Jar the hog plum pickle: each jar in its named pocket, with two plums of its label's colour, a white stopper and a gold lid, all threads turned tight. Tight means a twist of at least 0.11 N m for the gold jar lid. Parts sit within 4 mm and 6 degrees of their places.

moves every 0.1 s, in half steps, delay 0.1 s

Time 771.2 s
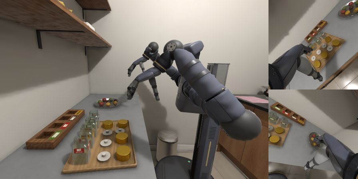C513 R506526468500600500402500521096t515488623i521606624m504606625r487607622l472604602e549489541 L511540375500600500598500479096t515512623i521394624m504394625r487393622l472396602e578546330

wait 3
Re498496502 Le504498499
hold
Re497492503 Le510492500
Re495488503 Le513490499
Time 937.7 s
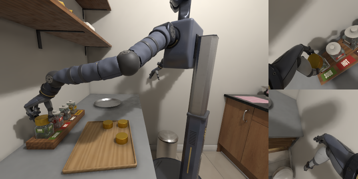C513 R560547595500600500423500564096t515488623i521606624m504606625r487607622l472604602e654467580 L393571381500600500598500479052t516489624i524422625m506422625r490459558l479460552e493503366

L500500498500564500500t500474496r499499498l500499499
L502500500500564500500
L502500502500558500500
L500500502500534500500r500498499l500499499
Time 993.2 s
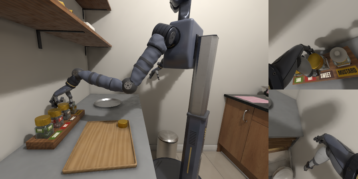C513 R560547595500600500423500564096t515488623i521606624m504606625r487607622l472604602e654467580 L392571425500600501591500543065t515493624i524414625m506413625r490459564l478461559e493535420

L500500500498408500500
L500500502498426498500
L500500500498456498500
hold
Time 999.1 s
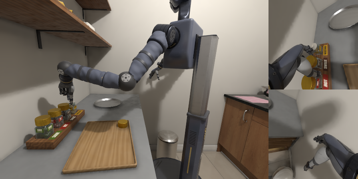C513 R560547595500600500423500564096t515488623i521606624m504606625r487607622l472604602e654467580 L411561424499600500550500414076t516499625i523408625m506408625r490459563l478460557e496528388

L612512494500506498500r500500502l500500502
L610516493500506498500r500500502e595532476
L612520494500506498500
L612522492500508498500r500501501l501501501
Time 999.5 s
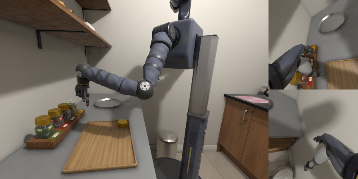C513 R560547595500600500423500564096t515488623i521606624m504606625r487607622l472604602e654467580 L435564423499600500546500411075t515499625i523408625m506408625r490459565l478460559e517535382

L610524491500508498500
L608528493500506498500
L608530495500506498500
L606534494500506498500e608496501
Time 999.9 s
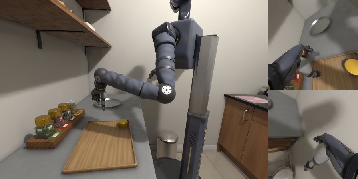C513 R560547595500600500423500564096t515488623i521606624m504606625r487607622l472604602e654467580 L459570421500600500542500409075t515499625i523408625m506408625r490460566l479461560e540536378

L604540494500506500500e609492507
L595544494500506500500e600486509
L581546495e579474493
L560548497500502498500e553464475
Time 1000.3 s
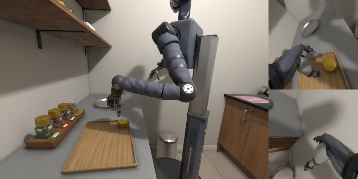C513 R561547595500600500423500564096t515488623i521606624m504606625r487607622l472604602e654467580 L477577420499600500539500408075t515499625i523408625m506408625r490460566l479461560e558534380

L536546495e527468471
L517534496e509478477
L506518499e503490488
hold
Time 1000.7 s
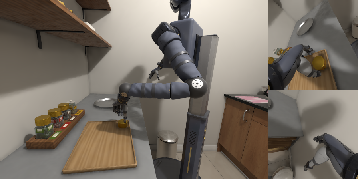C513 R560547595500600500423500564096t515488623i521606624m504606625r487607622l472604602e654467580 L484586419500600500538500408075t515499625i523408625m506408625r490460566l479461560e565528375

hold
hold
L500506500
L498512498
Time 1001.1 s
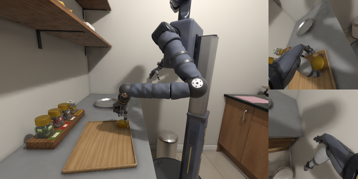C513 R561547595500600500423500564096t515488623i521606624m504606625r487607622l472604602e654467580 L484586420500600500538500408075t515499625i523408625m506408625r490460566l479461560e565528374

hold
L500502500
hold
hold
L500520502t500496500i500504500m500505500
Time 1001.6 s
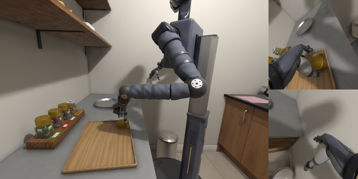C513 R561547595500600500423500564096t515488623i521606624m504606625r487607622l472604602e654467580 L484587419500600500538500408075t515499625i523408625m506408625r490460566l479461560e565528375

L500536502
L500534500i500504500m500505500
L500520500t499496500i500504500m500505500
L500508500i500505500m500505500
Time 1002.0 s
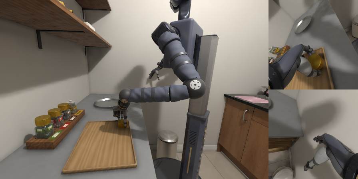C513 R560547595500600500423500564096t515488623i521606624m504606625r487607622l472604602e654467580 L484594420500600500538500408066t515495625i523412625m506414625r490460566l479461560e564529376

Lt500496500m500505500
Lt500497500i500505500m500505500
L500500500t500497500i500505500m501505500
Lt500497500i500505500m501505500
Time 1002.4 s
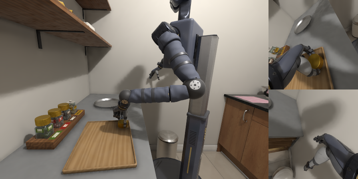C513 R560547595500600500423500564096t515488623i521606624m504606625r487607622l472604602e654467580 L484594420500600500538500408056t515491625i523418625m506420625r490460566l479461560e564529376

Lt500501500i500505500m500501500
L500496500i500505500
L496478501t500496500i500501500m500502500
L487458503500496500500t501486499i500504499m500507498r500499498l500499498
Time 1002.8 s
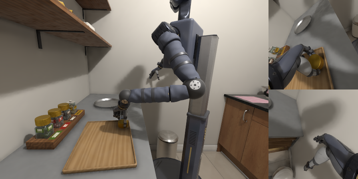C513 R560547595500600500423500564096t515488623i521606624m504606625r487607622l472604602e654467580 L484592420500600500538500408056t515492625i523422626m506421626r490460566l479461560e564529376

L463444510500476500500t501477498i499507499m500510498r500500497l501500497
L438440519500452500500t501477497i499510499m500511497e482518515
L422442528500436500500t501477496i499512498m500512497r500500497l501500497e471532531
L414448530500432500500m500513497r500500497e457540538
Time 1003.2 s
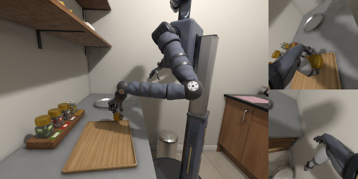C513 R561547595500600500423500564096t515488623i521606624m504606625r487607622l472604602e654467580 L472580423500600500564500423052t515489625i524422625m506422625r490460563l479461556e560533379

L409454531500430500500t501478497l500500498e441542545
L407458531500430500500t502477497r500500497l500500498e430546558
L405462531500430500500e420544569
L405466531500430502500r500499497l500499498e410538577
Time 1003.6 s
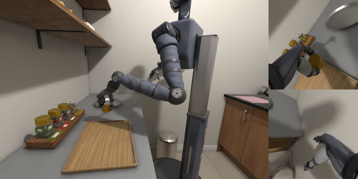C513 R560547595500600500423500564096t515488623i521606624m504606625r487607622l472604602e654467580 L452571430500600500594500465052t515490624i524423625m507423625r490460559l479461554e545542391

L405468531495430503500e407532590
L405470533495430505500e399520587
L405472535492428508500r500499498l500499499e400508591
L403476534491430512500e397494588
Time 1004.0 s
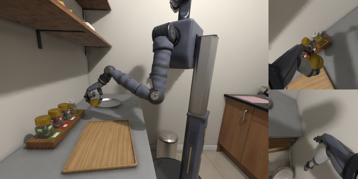C513 R560547595500600500423500564096t515488623i521606624m504606625r487607622l472604602e654467580 L432564437497600496598503517052t515490624i524423625m507423625r490459557l478460552e524547409

L403478534491430514500e397482586
L403480532493430515500r500498499l500499499e400470593
L405482535494432517500e403458598
L406488535494436517500e405444588
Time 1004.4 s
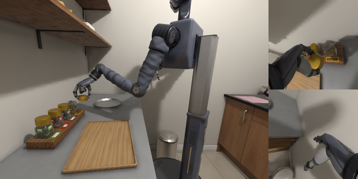C513 R560547595500600500423500564096t515488623i521606624m504606625r487607622l472604602e654467580 L410560444491599488576515563052t515490624i524423625m507423625r490457556l478458551e502540429

L416496531495456515500
L429502524494478511500
L451516516
L472524508
